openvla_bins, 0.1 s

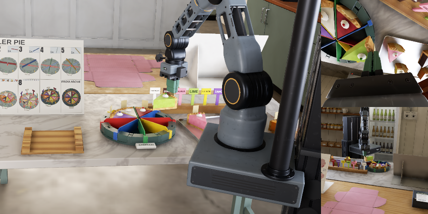R 44 -69 1790, -7 93 36, 71 -21 68, 1. Base. Camera 721, 8 -93 -36

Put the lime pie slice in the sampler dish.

123 133 128 127 133 130 1 128 128 128
